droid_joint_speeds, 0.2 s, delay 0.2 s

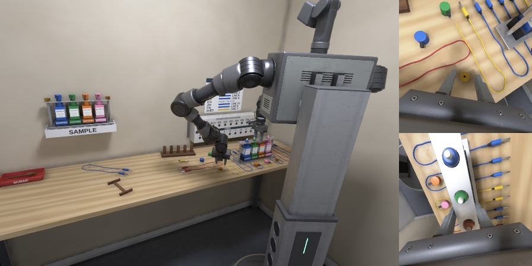R joints 78 -17 -130 39 -57 19 -140, 579 13 945, 0 0 -100, 90 44 0, 43. L joints 46 53 -117 110 10 -49 -94, 381 295 857, 48 -11 -87, -24 -97 -1, 43. Torso joints 946. Base. Camera -852 495 1477, 94 -4 -33, -2 -100 5

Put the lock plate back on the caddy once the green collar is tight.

[0.00, 0.00, 0.00, -0.01, 0.00, 0.00, 0.00, 0.43, 0.00, 0.00, 0.00, 0.00, 0.00, 0.00, 0.00, 0.61, 0.000, 0.000, 0.000, 0.00]
